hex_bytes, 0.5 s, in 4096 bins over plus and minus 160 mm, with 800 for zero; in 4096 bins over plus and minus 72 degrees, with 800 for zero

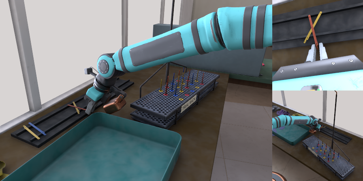R -172 413 758, -43 88 18, 39 0 92, 13. Base. Camera 438, 1 39 92, 100 -2 0

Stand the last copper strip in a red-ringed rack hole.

7FD7FD8057FF80A800EDA800800800
